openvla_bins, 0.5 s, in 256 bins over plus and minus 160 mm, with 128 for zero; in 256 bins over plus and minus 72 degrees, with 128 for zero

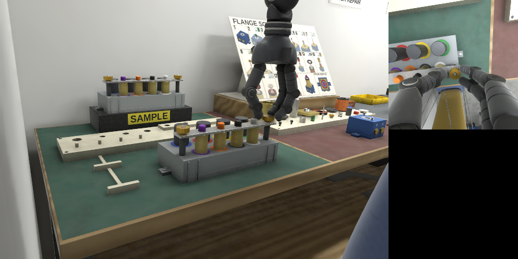R 182 -45 689, -5 96 28, 93 -6 35, 27, tips 0 -25 177, 15 23 178, -15 24 178. Base. Camera 268, 4 -96 -28

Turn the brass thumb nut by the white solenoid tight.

128 131 129 129 91 117 44 128 128 128 128 128 128 128 128 128 128 128 128
